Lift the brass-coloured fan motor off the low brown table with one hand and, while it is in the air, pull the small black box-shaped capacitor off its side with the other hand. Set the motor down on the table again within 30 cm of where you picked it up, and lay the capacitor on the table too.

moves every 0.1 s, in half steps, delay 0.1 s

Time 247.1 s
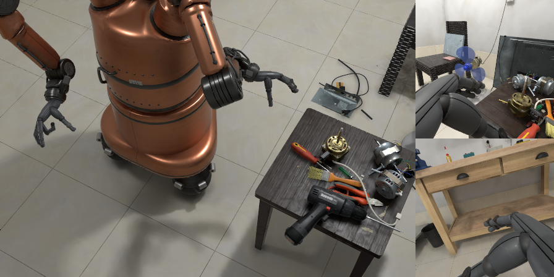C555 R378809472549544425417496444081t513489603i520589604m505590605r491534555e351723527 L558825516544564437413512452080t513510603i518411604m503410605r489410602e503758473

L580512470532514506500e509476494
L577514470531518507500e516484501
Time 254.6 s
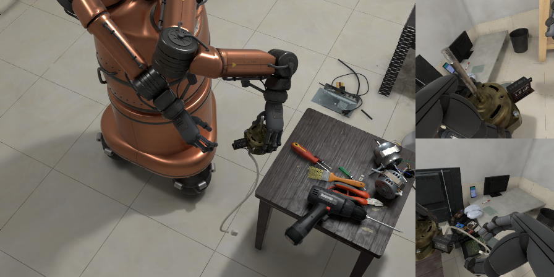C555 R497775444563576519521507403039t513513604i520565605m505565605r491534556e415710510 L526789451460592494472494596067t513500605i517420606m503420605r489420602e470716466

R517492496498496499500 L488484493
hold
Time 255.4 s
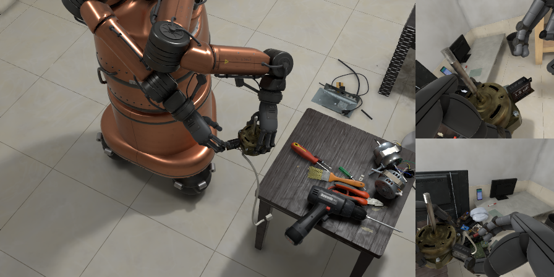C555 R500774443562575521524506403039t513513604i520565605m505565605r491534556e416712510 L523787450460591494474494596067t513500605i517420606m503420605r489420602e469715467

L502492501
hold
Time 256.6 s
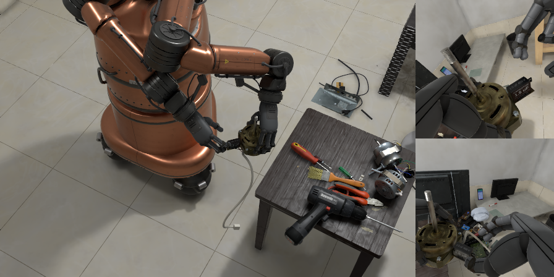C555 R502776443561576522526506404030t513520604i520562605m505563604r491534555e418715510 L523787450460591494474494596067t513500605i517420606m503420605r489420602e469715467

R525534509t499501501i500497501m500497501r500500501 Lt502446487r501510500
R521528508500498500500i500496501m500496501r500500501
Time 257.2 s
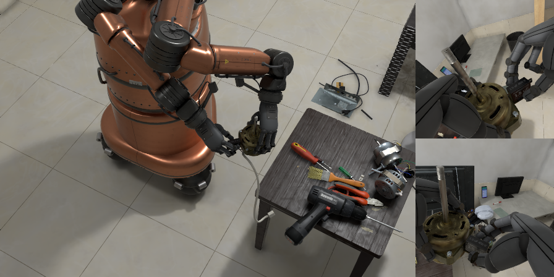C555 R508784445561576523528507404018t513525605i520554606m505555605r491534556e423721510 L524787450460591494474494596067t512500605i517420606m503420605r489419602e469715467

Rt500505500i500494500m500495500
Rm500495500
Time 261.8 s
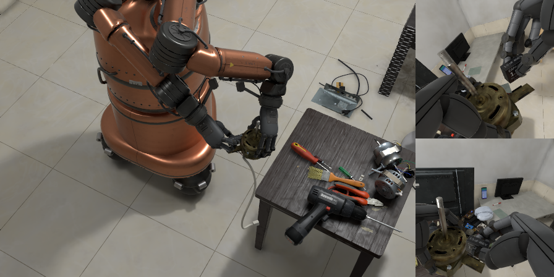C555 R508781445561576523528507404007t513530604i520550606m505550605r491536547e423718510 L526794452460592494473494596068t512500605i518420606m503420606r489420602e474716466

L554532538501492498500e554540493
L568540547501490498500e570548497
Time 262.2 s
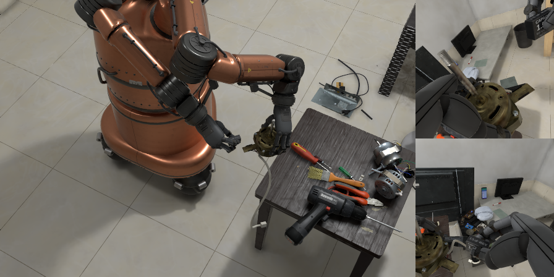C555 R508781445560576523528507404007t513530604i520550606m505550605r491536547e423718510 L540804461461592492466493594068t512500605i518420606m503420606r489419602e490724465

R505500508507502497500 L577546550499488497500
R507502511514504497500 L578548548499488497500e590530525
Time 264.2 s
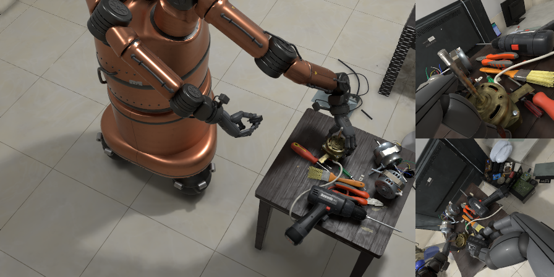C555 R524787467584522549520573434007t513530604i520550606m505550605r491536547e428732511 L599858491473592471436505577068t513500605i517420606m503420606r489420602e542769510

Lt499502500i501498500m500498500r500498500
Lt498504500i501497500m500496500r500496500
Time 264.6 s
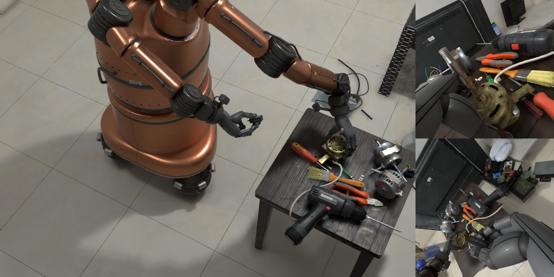C555 R524788467584521549520573435007t513530604i520550606m505550605r491536547e428732511 L599859491473592471436505577079t512506604i518414605m503415606r489415602e542769510

Li499496499
hold
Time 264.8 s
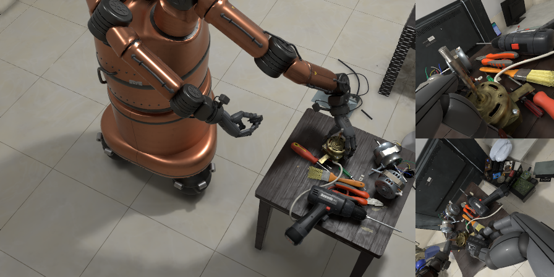C555 R524788467584521549520573435007t513530604i520550606m505550605r491536547e428732511 L599859491473592471436505577080t513511603i518408603m503411606r489410602e542769510

Lm500499499
hold
Li500502500
Li500503501
hold
Li500503501
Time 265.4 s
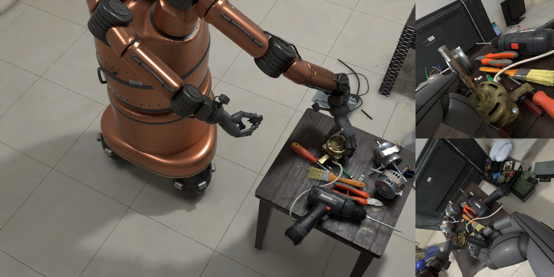C555 R524788467584521549520573435007t513530604i520550606m505550605r491536547e428732511 L599859491473592471436505577080t513511603i518411604m503410605r489410602e542769510

Li499505501
Li499506501
Li499506502
R500500500 Li500506502
Li500507502
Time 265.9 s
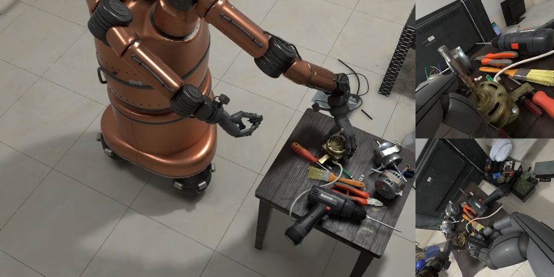C555 R524788467584521549520573435007t513530604i520550606m505550605r491536547e428733511 L599859491473592471436505577080t513511603i517413604m503410605r489410602e542769510

Li500507502
Li500507501
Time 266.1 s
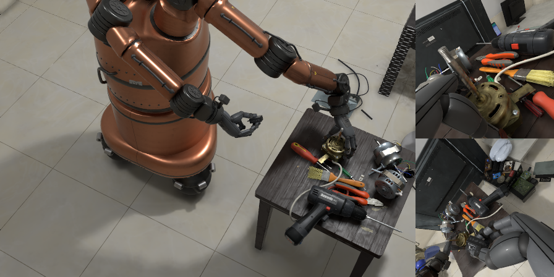C555 R525788467584521549520573435007t513530604i520550606m505550605r491536547e428733511 L599859491473592471436505577080t513511603i517417605m503410605r489410602e542769510

Li500507501
Li500506501
L500496507500498500500i500505501
L503488511i499506501
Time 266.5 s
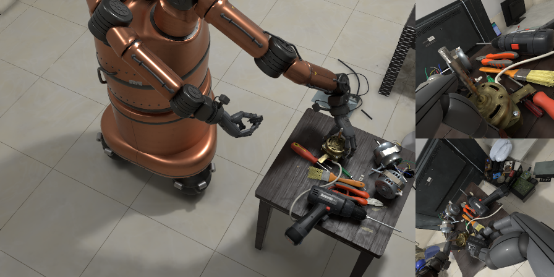C555 R525788467584521549520573435007t513530604i520550606m505550605r491536547e428733511 L599859491473592471436505577080t513511603i518419606m503410605r489410602e542769510

L514472516i499506501
L522458521t500499500i499505501e511484502
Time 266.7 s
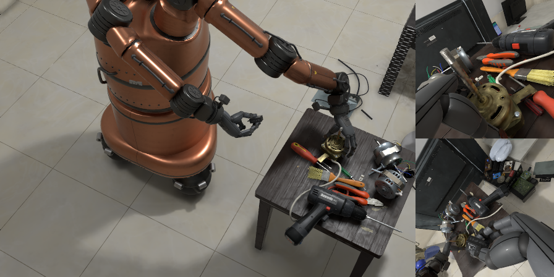C555 R525788467584521549520573435007t513530604i520550606m505550605r491536547e428733511 L599857492473592471436505576080t513511603i517421606m503410605r489410602e542768510

L530450528499500502500i500504501
L533448527i500503501
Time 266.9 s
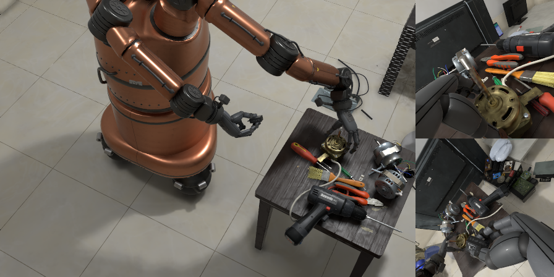C555 R525788467584521549520573435007t513530604i520550606m505550605r491536547e428733511 L602852495473592471436505576080t513510603i517423607m503410605r489410602e544766511

L529458522i500495500
Rt507541472i495472484 L518474516i501488498
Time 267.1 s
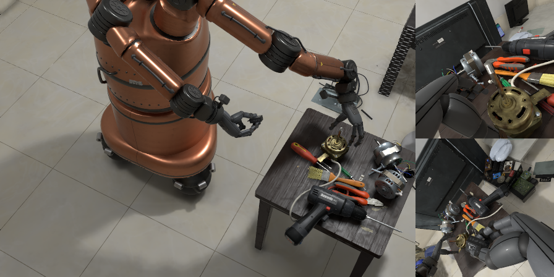C555 R525788467584521549520573435007t513530604i520550606m505550605r491536547e428733511 L606847498472592471436505576080t513510603i517425607m503410605r489410602e546763512

L511486509i501488497
hold
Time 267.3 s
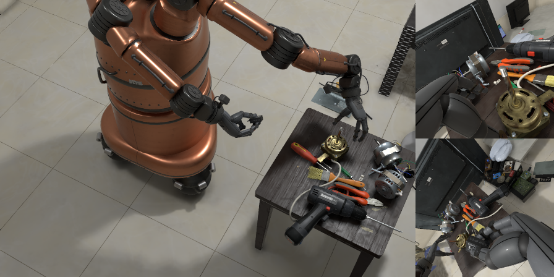C555 R524788467584521549520573435007t513530604i520550606m505550605r491536547e428733511 L607845499472592471436504576080t513510603i517416606m503410605r489410602e547763513

Li500496499
hold
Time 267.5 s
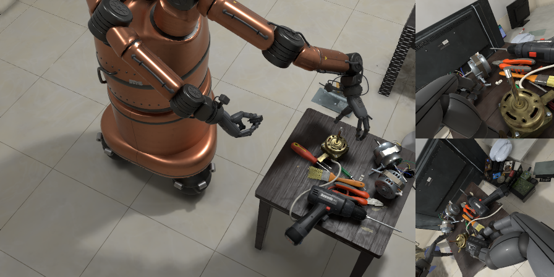C555 R524788467584521549520573435007t513530604i519550606m505550605r491536547e428733511 L608844500472592471436504576080t513510603i518414605m503410605r489410602e547762513

hold
hold
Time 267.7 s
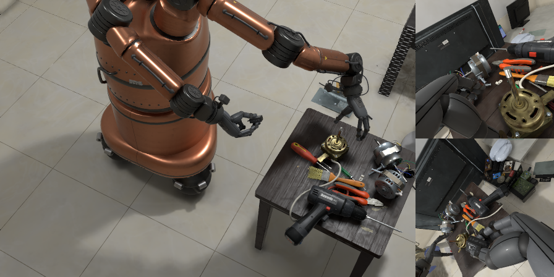C555 R524788467584521549520573435007t513530604i519550606m505550605r491536547e428733511 L608845500472592471436504576080t512510603i518411604m503410605r489410602e547762513

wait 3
Li499500500m500508500r500502500
Li497500500m500526495r500521500
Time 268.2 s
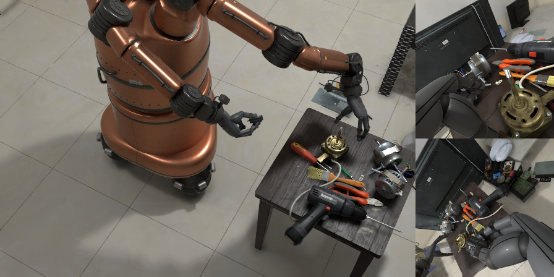C555 R524788467584521549520573435007t513530604i519550606m505550605r491536547e428733511 L607845500472592471436504576080t512510603i518411604m503412605r489411602e547762513

Li496500499m501545478r501546487
Lm502543461r502549465
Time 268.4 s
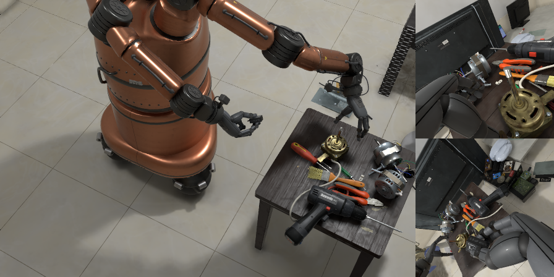C555 R524788467584521549520573435007t513530604i519550606m505550605r491536547e428733511 L607845500472592471436504576073t512510603i515411604m502438599r489434601e547762513

Lm503525464r502532455
Li499498499r501510469
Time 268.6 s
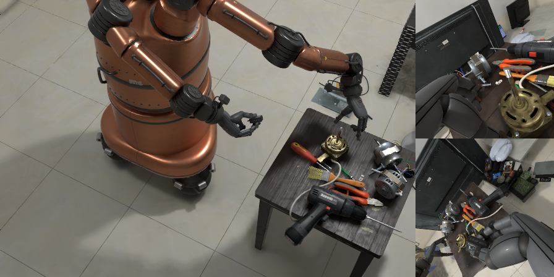C555 R524788467584521549520573435007t513530604i519550606m505550605r491536547e428733511 L607845500472592471436504576060t513510603i514414605m505462570r491465570e547762513

Lr501502486
Lr500500495
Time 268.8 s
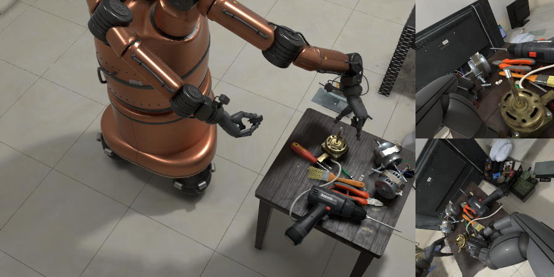C555 R524788467584521549520573435007t513530604i519550606m505550605r491536547e428733511 L607845500472592471436504576059t513510603i513414605m505463563r491466558e547762513

hold
Lr500500499
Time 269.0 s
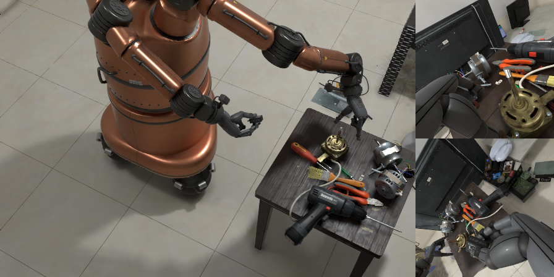C555 R524788467584521549520573435007t513530604i519550606m505550605r491536547e428733511 L607845500472592471436504576059t513510603i513414605m505463563r491466555e547762513

Lt500493501i500504500
L497496498498500499500t500483501i500512500
L494492499494502499500t500484501
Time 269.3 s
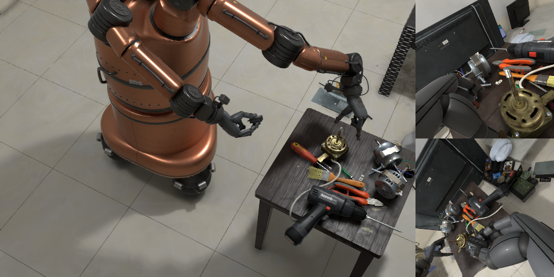C555 R524788467584521549520573435007t513530604i519550606m505550605r491536547e428733511 L607845500472592471436505576053t513506604i513418606m505463563r491466556e547762513

L489482495486506500500t500486501i500507499
L483474494480510502500t500493500i500507499
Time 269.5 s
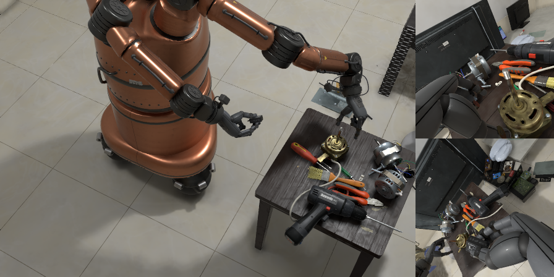C555 R524788467584521549520573435007t513530604i519550606m505550605r491536547e428733511 L607843499472591468436507577037t513495604i513426605m505463563r492466556e547762513

L475466491475512499500t500496500i500505500
L467460489471514498500t500499500i500501500
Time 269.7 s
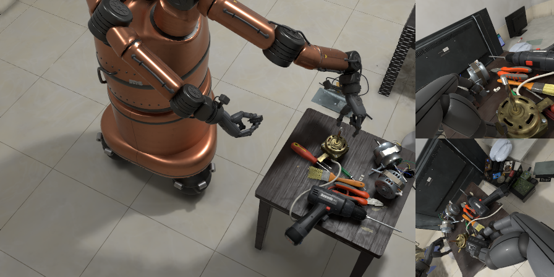C555 R525788467584521549520573435007t513530604i519550606m505550605r491536547e428733511 L604840498470588462440513579031t513490605i513430605m505463563r492466556e547761513

L462454486467516496500t500488499i500510500m500500499r500500499
L460450485467516496500t500499500i500502500r501500500
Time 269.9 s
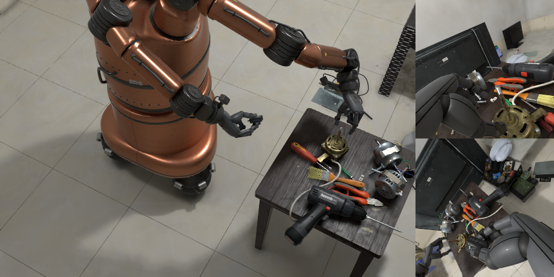C555 R524788467584521549520573435007t513530604i519550606m505550605r491536547e428733511 L601835496469583454444523580030t513490605i513431605m505463563r492466556e548760513

L456450484468518494500t501488498i501514498m500500499r500500499
L452446482469518493500t500505500i500496500m500500501r500500501
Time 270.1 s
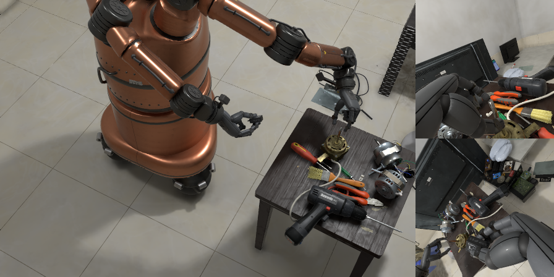C555 R525788467584521549520573435007t513530604i519550606m505550605r491536547e428733511 L596830494467578446449534579023t513485604i513436605m505463562r492466555e548758512

L446444481473518490500m500500501e499472476
L440442479474520489500e501454475
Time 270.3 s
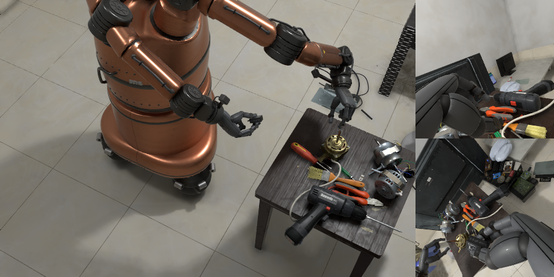C555 R525788467584521549520573435007t513530604i519550606m505550605r491536547e428733511 L591824492466572440456544578021t513484604i513437605m505463562r492466555e547755509

L434440478476522485500e509438482
L430438476479524485500e512420488
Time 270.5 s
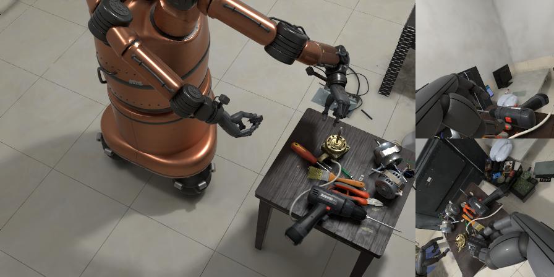C555 R524788467584521549520573435007t513530604i519550606m505550605r491536547e428733511 L584818490465568436464553577028t513488604i513433605m505463563r492466556e548749507

L425434473483526485500e507408488
L422436473487526483500e501410487
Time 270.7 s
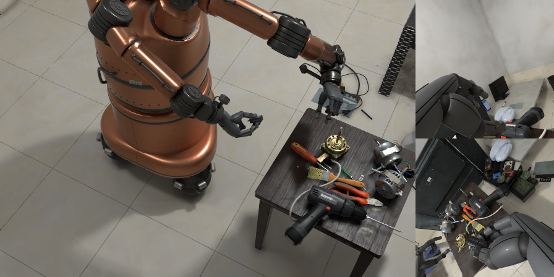C555 R525788467584521549520573435007t513530604i519550606m505550605r491536547e428733511 L576811487464566434474561575028t513489604i513432605m505463563r492466556e549739505

Rt506541473e500502500 L422438473493526481500e494408487
L420440474497526482500e493406493
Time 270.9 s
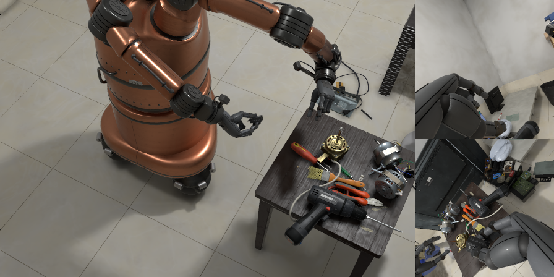C555 R525788467584522549520573435007t512530604i519550606m505550605r491536547e428733511 L568804484462565434485566574028t513489604i513432605m505463563r492466556e549729504

L420440474499526483500e487398499
L417440475502528482500e481394505
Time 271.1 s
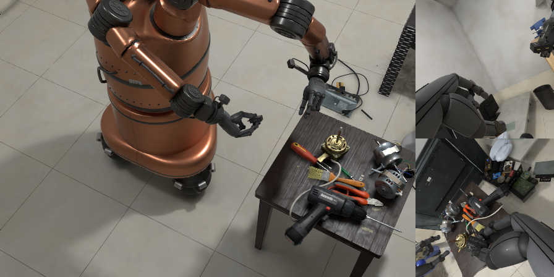C555 R524788467584521549520573435007t512530604i519549606m505550605r491536547e428733511 L559798481461567437496567574028t513489604i513432605m505463563r492466556e547719503

L417440475506528483500e475390510
L417444475511528483500e464394508
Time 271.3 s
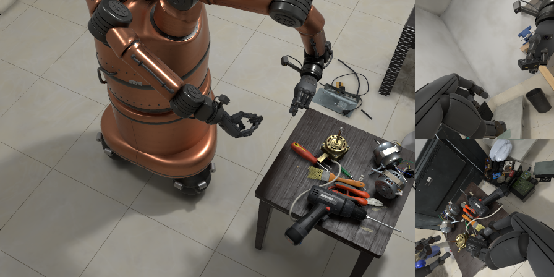C555 R524788467584522549520573435007t512530604i519549606m505550605r491536547e428733511 L550791479460570441508567574028t513489604i513432605m505463563r492466556e545707504

L425450477511526483500e456410499
L439458481508522486500e457428494
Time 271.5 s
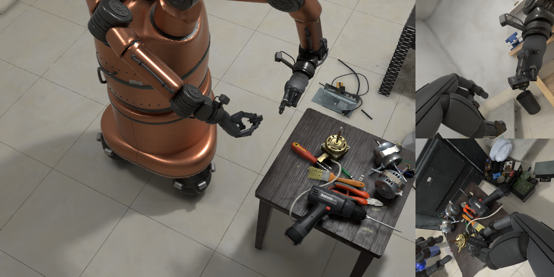C555 R524788467584521549520573435007t512530604i519549606m505550605r491536547e428733511 L542785476459575448520563575028t513489604i513432605m505463563r492466556e540697504

L456472487508516491500
L474484493506510494500
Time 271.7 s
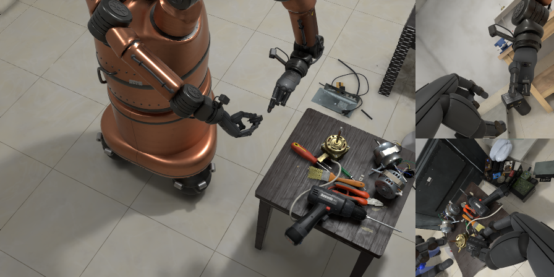C555 R524788467584521549520573435007t512530604i519549606m505550605r491536547e428733511 L536781474459578453528560575028t513489604i513432605m505463563r492466556e536691504

L488492497
hold
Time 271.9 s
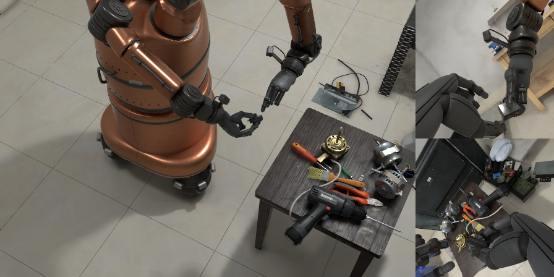C555 R524788467584521549520573435007t512530604i519549606m505550605r491536547e428733511 L533780474459580456532558575028t513489604i513432605m505463563r492466556e535689504

hold
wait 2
L497504498t500497500i500502500r500500499
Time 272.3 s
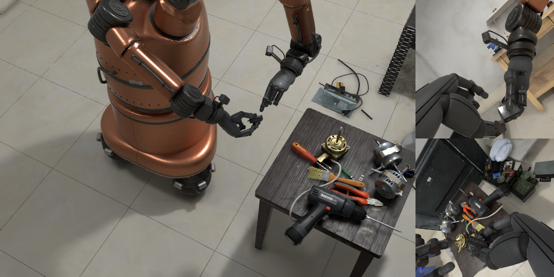C555 R524788467584521549520573435007t512530604i519549606m505550605r491536547e428733511 L533780474459580456531558575028t513489604i513432605m505463563r492466556e535689504

L494510494502498501500t500490499i500509499m500500498r500500498
L490520489503498499500t500496500i500504500m500500499r500500499
